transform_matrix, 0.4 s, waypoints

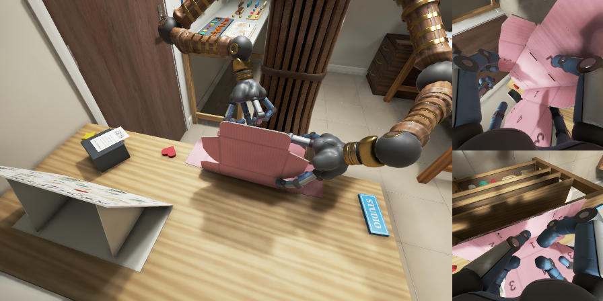R 554 -125 882, 45 31 -84, 70 47 55, 18, tips 0 -3 181, 35 0 132, 0 34 132, -34 0 132. L 666 19 878, -27 -71 -65, 0 67 -74, 147, tips 0 80 179, 88 0 179, 0 -87 179, -88 1 179. Base. Camera 1153 -66 1396, -66 -18 -73, -26 96 0
right matrix: -0.557 0.697 0.451 0.554 0.831 0.465 0.306 -0.125 0.003 0.545 -0.838 0.882; gripper: 0.018; thumb: 0.000 -0.003 0.181; index: 0.035 0.000 0.132; middle: 0.000 0.034 0.132; ring: -0.034 0.000 0.132
left matrix: -0.963 0.005 -0.271 0.666 0.203 0.675 -0.710 0.019 0.179 -0.738 -0.651 0.878; gripper: 0.147; thumb: 0.000 0.080 0.179; index: 0.088 0.000 0.179; middle: 0.000 -0.087 0.179; ring: -0.088 0.001 0.179
base: 0.000 0.000 0.000

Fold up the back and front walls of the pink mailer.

right matrix: -0.387 0.754 0.531 0.500 0.922 0.316 0.224 -0.084 0.001 0.576 -0.817 0.865; gripper: 0.015; thumb: 0.000 -0.001 0.180; middle: -0.001 0.034 0.132
left matrix: -0.962 0.009 -0.271 0.665 0.210 0.658 -0.723 0.017 0.172 -0.753 -0.636 0.871; gripper: 0.177; thumb: 0.000 0.109 0.175; middle: 0.000 -0.088 0.179; ring: -0.085 0.001 0.179
